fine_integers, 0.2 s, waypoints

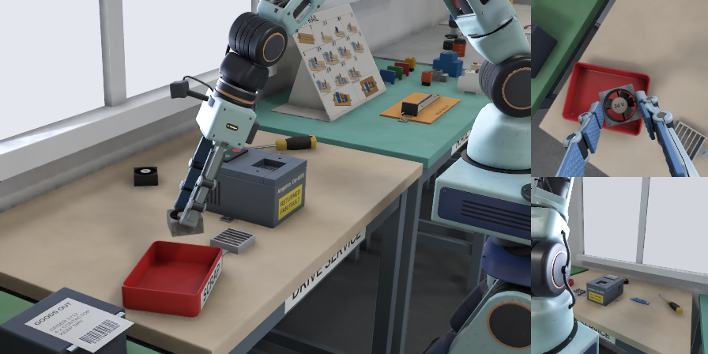R 398 455 128, 26 28 -93, 73 -68 0, 49. Base. Camera -253 1296 593, 48 -80 -36, -85 -53 3
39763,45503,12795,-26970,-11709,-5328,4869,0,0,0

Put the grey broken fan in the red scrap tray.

39546,48431,10759,-26173,-12726,-5504,4022,-4,17,0
